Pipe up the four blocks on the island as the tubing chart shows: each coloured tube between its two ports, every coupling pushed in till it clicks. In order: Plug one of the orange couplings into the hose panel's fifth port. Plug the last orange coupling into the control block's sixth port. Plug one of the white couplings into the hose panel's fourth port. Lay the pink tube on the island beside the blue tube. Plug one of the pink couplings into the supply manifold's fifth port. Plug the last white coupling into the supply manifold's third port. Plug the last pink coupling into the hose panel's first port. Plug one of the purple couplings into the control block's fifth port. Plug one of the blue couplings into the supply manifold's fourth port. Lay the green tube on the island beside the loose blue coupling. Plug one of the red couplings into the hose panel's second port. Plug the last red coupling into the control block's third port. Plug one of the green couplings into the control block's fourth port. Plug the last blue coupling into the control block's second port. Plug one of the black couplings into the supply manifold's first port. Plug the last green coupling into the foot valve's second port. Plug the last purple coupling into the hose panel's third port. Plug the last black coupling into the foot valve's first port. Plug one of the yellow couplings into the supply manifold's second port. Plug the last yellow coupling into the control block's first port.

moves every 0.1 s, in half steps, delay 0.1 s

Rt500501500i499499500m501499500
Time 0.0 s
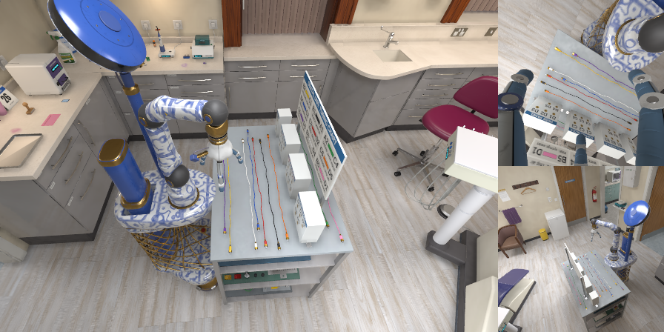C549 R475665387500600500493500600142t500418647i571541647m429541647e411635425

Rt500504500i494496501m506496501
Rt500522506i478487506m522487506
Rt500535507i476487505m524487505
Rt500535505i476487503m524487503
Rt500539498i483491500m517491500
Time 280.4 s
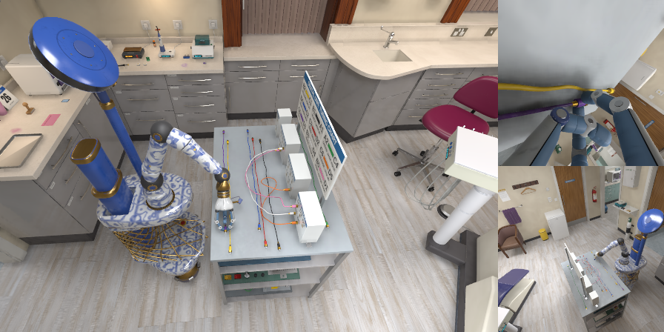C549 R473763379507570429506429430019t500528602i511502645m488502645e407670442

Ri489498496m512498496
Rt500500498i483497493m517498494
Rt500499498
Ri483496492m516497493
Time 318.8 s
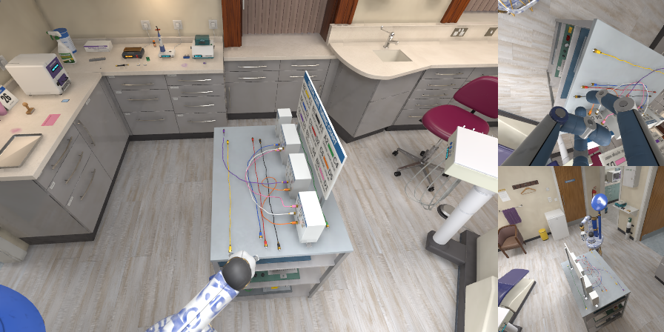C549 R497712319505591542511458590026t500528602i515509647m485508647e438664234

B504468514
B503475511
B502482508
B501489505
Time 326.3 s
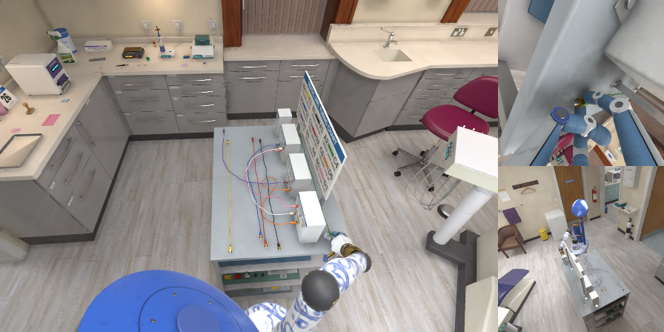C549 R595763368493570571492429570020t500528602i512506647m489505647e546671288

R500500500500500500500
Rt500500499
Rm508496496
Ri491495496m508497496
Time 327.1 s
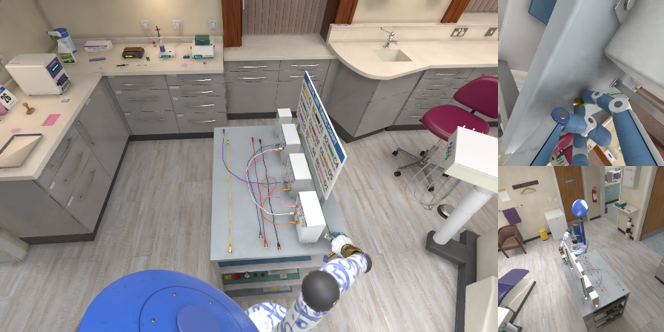C549 R596763368492570571492428569019t500528601i512504647m489504647e546670288

R515508426
R518508404m509496495
R518506402i491492494
R512506434t500500499m509494495
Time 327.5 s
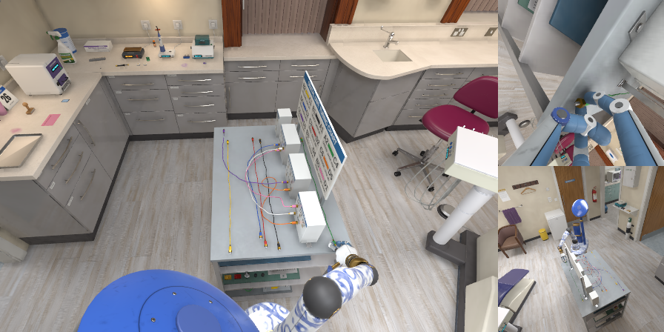C549 R599763352493570571492429570021t500528603i511507647m489506647e546668280

R505506473
Ri492498496m508498497
Ri493501498m506500498
R500500500500500500500i493502498
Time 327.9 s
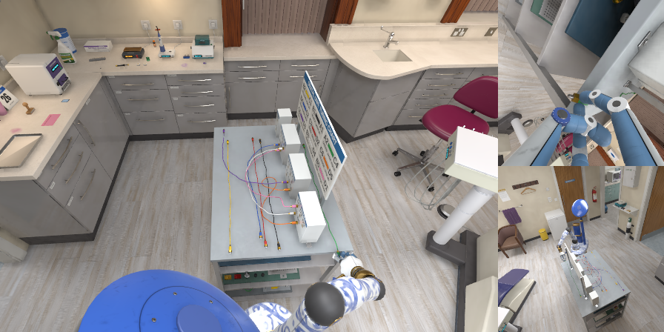C549 R600764346493571570492429570016t500528602i510500645m490502646e546668280

R502500490t500500501
R504498476m506499498
R506498466m506498497
R506498462
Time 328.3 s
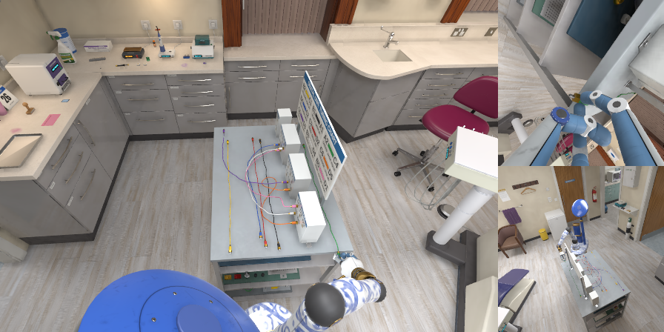C549 R600764343493571570492429570016t500528602i510502646m490503646e546668278

R503498474
R502498490
hold
hold
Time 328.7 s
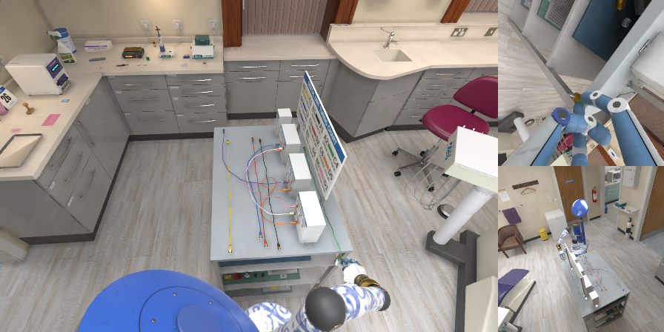C549 R601763338493571570492429570016t500528603i510502646m490502646e546667277

Rt500500499i501501500m499501499
Ri510506499m490506499
Rt500500501
Rt500500501i508506501m492506501
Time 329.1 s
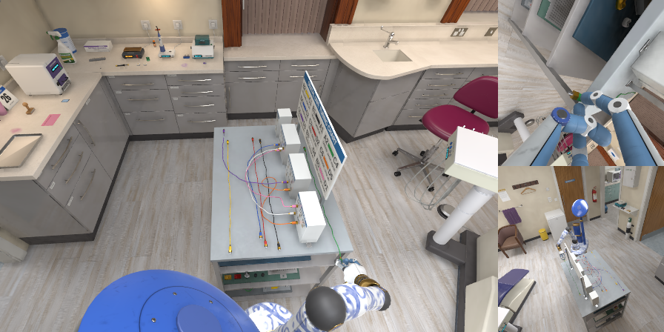C549 R601763338493571570492429570022t500528602i513505645m486505645e546667277

Ri501502501m499502501
Ri498501501m503501501
Ri497500501
hold
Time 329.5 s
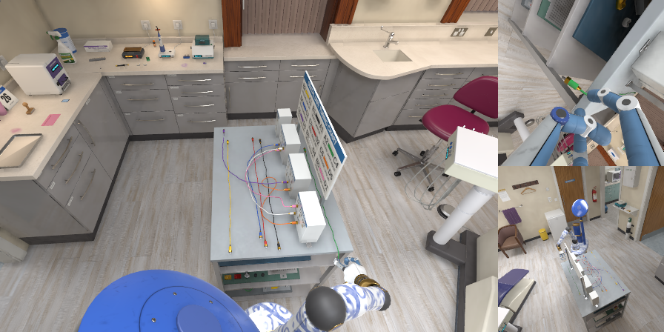C549 R601763338493571570492429570029t500528603i517509646m482508646e546667277

hold
Rm501500500
hold
hold
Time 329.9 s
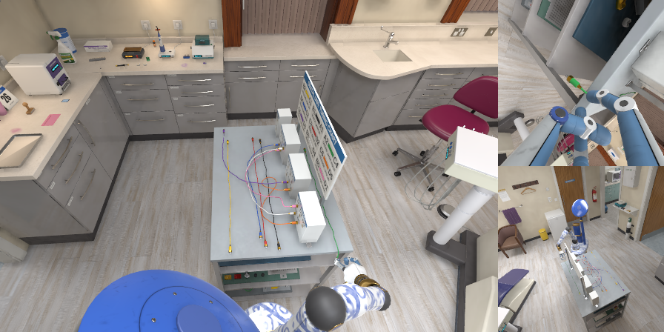C549 R601763338493571570492429570027t500528603i516509647m484509646e546667277

hold
hold
hold
hold
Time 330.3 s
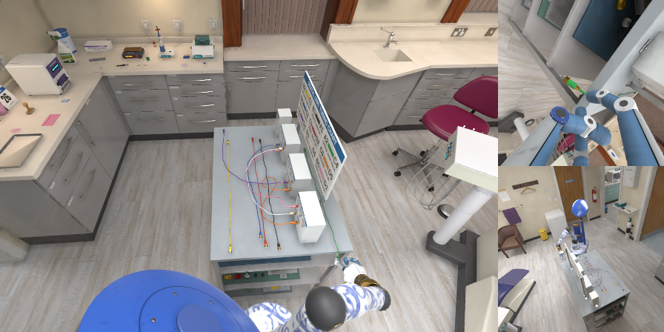C549 R601763338493571570492429570026t500528603i515509647m485509646e546667277

hold
hold
hold
hold
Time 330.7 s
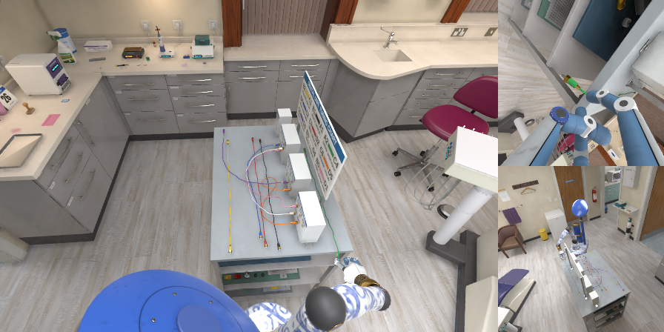C549 R601763338493571570492429570026t500528603i515509647m485509646e546667277

hold
hold
hold
hold
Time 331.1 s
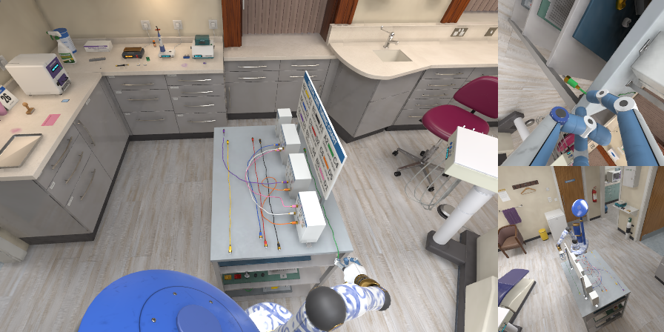C549 R601763338493571570492429570026t500528603i515509647m485509646e546667277

hold
R500500487502504508500
R500498478503508516500
R500498478507512523500
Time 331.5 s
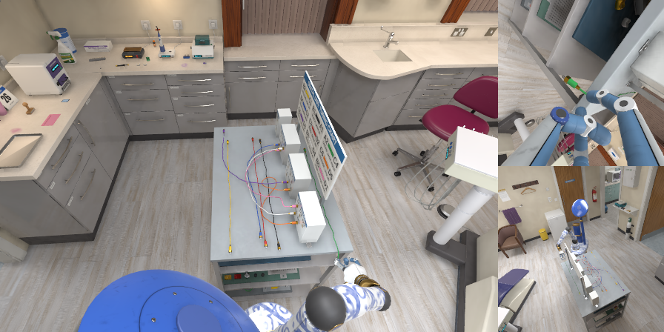C549 R601763337492570570495429570026t500528603i515509647m485509646e546667277

R501502484507516528500
R501506488509518531500
R500506491510520533500
R500508491511520532500
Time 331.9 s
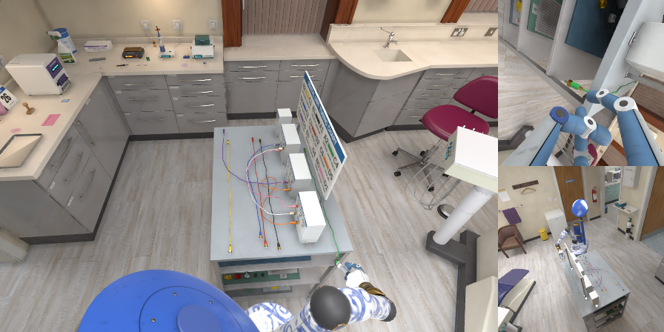C549 R601763334487565575516427566026t500528603i515509647m485509646e550669278

R500510491512518530500
R501512493513518531500
R500512496513518531500
R500512496515518531500
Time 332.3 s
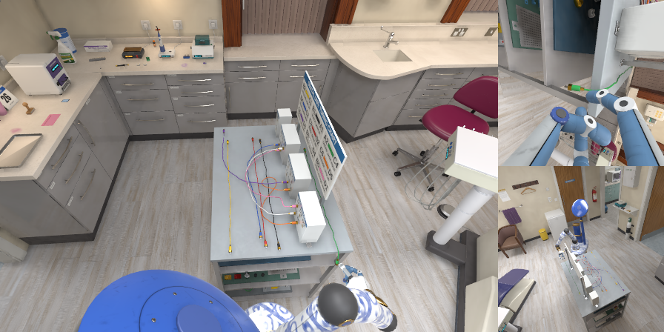C549 R601765332484553583546429554026t500528603i515509647m485509646e558672281

R500512496515518531500
R500512496514520529500
R498512496516520528500
R498512496518518527500
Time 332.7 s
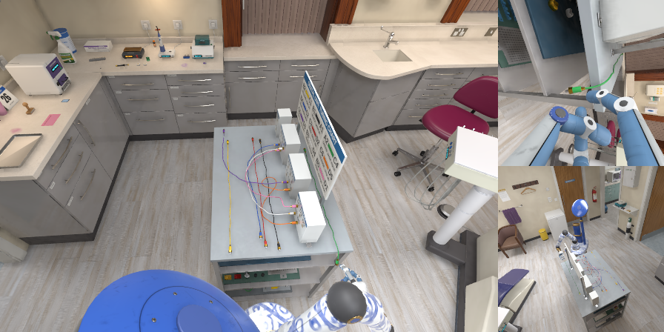C549 R601767331485542589565436541026t500528603i515509647m485509646e563675282

R501512497518516527500
R501510497516514523500
R499508498511512517500
R499506498508510512500
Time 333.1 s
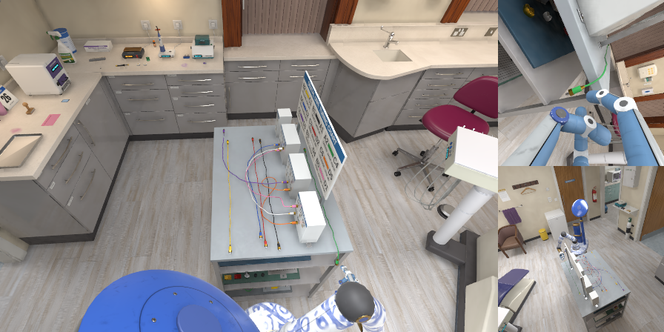C549 R602769331490529595581446525026t500528603i515509647m485509646e571680283

R499504498507506510500
hold
R500500500501502502500
hold
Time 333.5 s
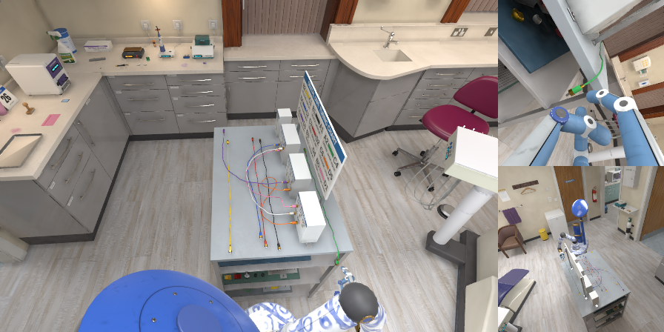C549 R602770331492524597586452518026t500528603i515509647m485509646e574682283

hold
Rt500496510i511506500m491506500
Rt500483529i514508501m487507500
Rt500475533i522513505
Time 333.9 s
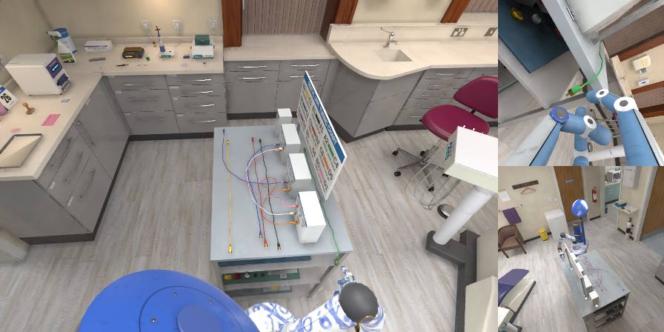C549 R602770331493524597586452518031t500526609i520511647m481511646e574682283

Rt500477522i522513503
Rt500476514i523513501
Rt500476510i520511498
Rt500478506i518511496
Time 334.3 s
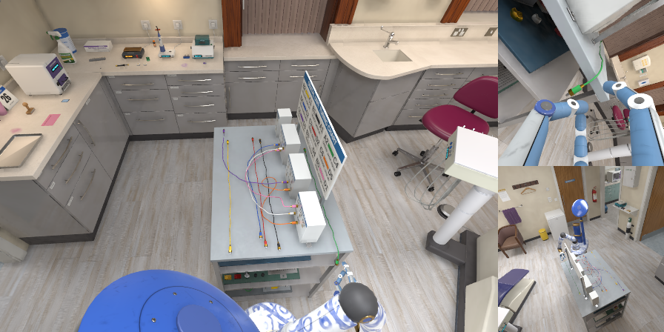C549 R602770331493524597586452518038t500500638i543524650m472515646e574682283

Rt500485501i512508497
Rt500487500
Rt500494498
Rt500491502
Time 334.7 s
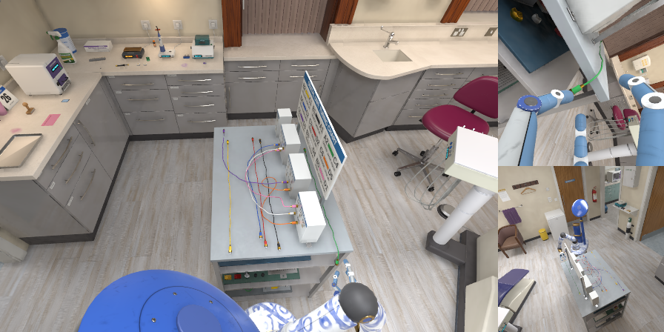C549 R602770331493524597586452518067t500477644i560535647m472516646e574682283

Rt500494503
R499502503
R498510519
R497518535e504514527
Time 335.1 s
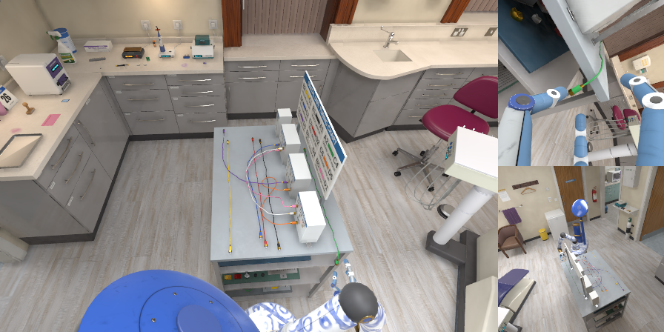C549 R601770331493524597586452518074t500468647i561536647m472516646e574683284

R497518544
R495514545
R495510540
R498504537
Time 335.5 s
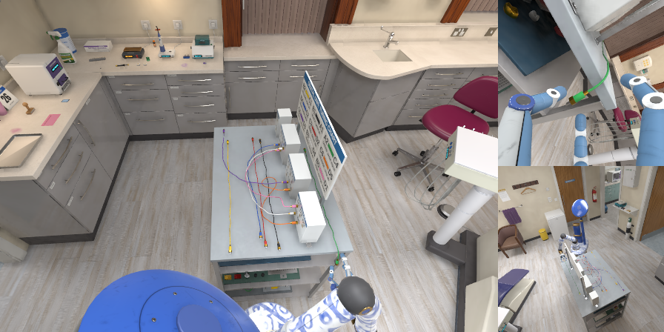C549 R601774339493524597586452518074t500468647i561536647m472516646e574685288

R499500534
R498500532
R498500519
R499498507
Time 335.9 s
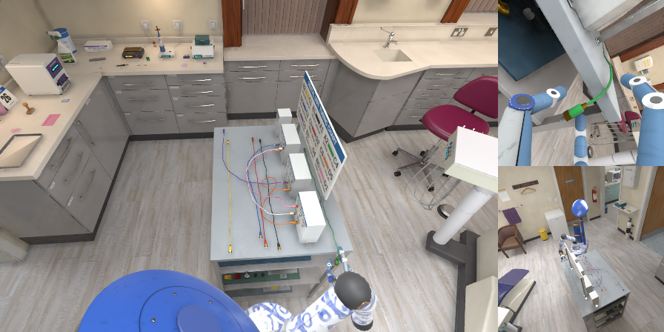C549 R600774347493524597586452518074t500468647i561536647m472516646e573685291

hold
hold
Rt500510500m509495500
Rt500514502m510495502
Rt500515502m510495502
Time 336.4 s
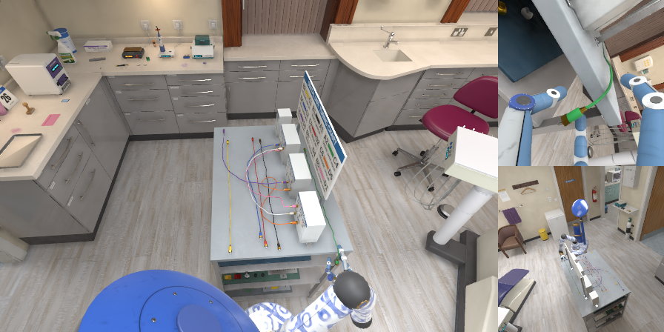C549 R600774348493524597586452518071t500470647i561536647m473515646e573685292

Rt500516499m510495501
Rm512493499
Rm510494498
Rm507496498
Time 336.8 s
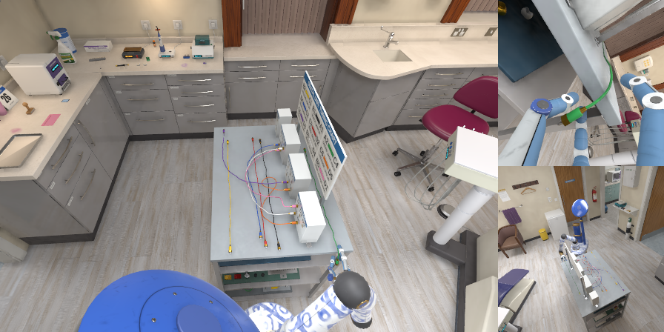C549 R600774348493524597586452518049t500489647i561536647m486508648e573685292

hold
hold
R500490496
R502478490
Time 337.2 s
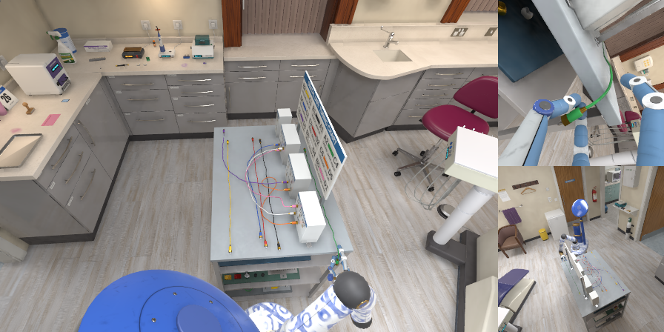C549 R600774348493524597586452518043t500491647i561536647m492505647e573685292

R500472491
R500472496
R499470498
R502470499
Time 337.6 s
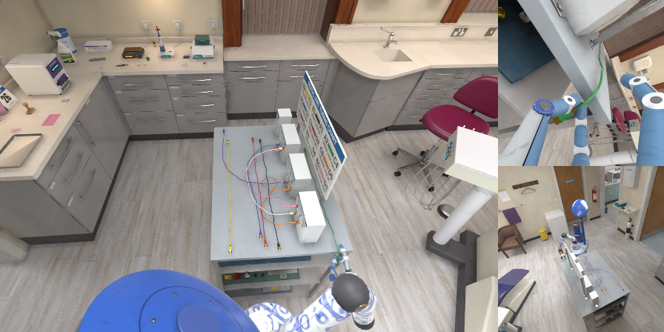C549 R600769346493524597586452518043t500491647i561536647m492505647e569681289

R500470500
R500470500
R500482500
hold
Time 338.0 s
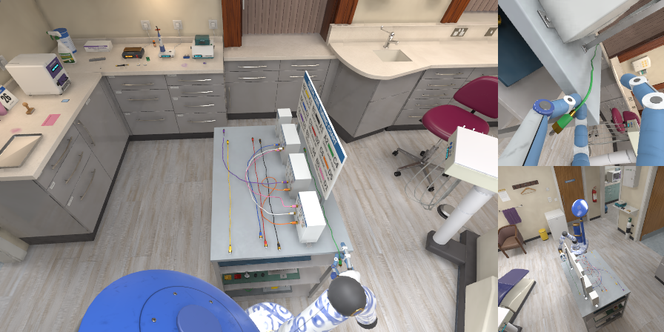C549 R600763346493524597586452518043t500491647i561536647m492505647e565677286

hold
R500498500502500499500
hold
hold
